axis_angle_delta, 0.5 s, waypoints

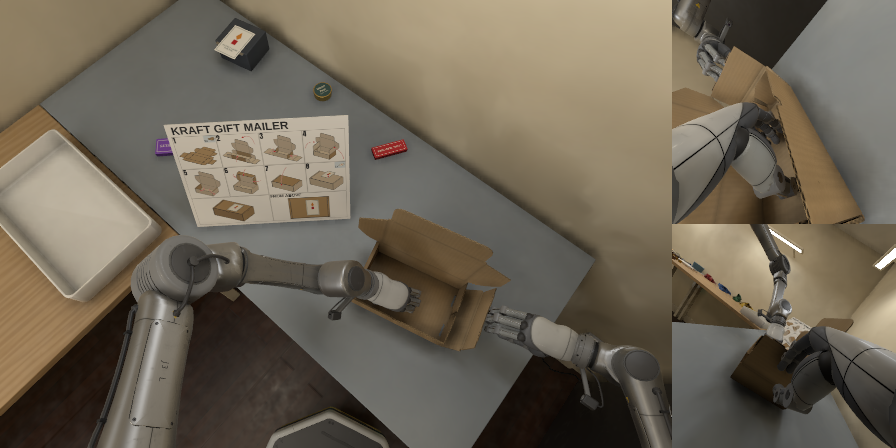R 622 -158 107, 2 55 -83, 3 83 55, 26, tips 16 35 131, 24 75 134, 6 81 134, -11 86 131. L 618 86 18, 31 0 -95, -5 100 -2, 71, tips 12 -13 134, 24 -107 134, 6 -93 135, -12 -94 131. Base. Camera 394 119 1026, 32 16 -93, 42 -91 -2

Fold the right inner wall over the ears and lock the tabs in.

right position: 0.5 8.2 0.9; rotation: -1.00 0.08 0.03 2.7; gripper: 5.2; thumb: -0.3 -1.8 0.3; index: 0.2 0.9 0.1; middle: 0.0 0.7 0.2; ring: 0.0 -0.1 0.0
left position: 0.0 0.3 -1.2; rotation: 0.88 0.36 0.32 1.0; gripper: 6.8; thumb: -0.1 0.1 0.0; index: 0.1 0.8 0.1; middle: 0.0 0.1 0.0; ring: 0.0 0.0 0.0
base: 0.0 0.0 0.0
